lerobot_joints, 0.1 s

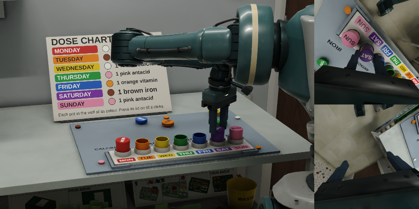R joints 95 40 -84 114 -83 96 -105, 396 -129 238, 0 0 -100, 0 100 0, 110. L joints 71 68 -91 126 -107 79 -68, 344 265 73, 1 0 -100, -79 62 -1, 39. Torso joints 413. Base. Camera -1117 333 641, 94 7 -32, 8 -100 1
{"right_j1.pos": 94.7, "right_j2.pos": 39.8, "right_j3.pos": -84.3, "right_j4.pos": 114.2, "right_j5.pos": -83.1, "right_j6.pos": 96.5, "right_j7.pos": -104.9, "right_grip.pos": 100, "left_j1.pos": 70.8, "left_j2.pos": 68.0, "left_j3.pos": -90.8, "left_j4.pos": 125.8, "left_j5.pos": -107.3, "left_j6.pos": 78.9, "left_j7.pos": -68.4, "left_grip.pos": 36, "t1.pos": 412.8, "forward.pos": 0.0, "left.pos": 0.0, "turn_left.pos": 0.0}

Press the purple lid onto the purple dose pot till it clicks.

{"right_j1.pos": 94.7, "right_j2.pos": 39.7, "right_j3.pos": -84.3, "right_j4.pos": 114.2, "right_j5.pos": -83.1, "right_j6.pos": 96.5, "right_j7.pos": -104.9, "right_grip.pos": 100, "left_j1.pos": 70.9, "left_j2.pos": 68.1, "left_j3.pos": -90.7, "left_j4.pos": 125.9, "left_j5.pos": -107.0, "left_j6.pos": 79.2, "left_j7.pos": -68.5, "left_grip.pos": 30, "t1.pos": 413.1, "forward.pos": 0.0, "left.pos": 0.0, "turn_left.pos": 0.0}
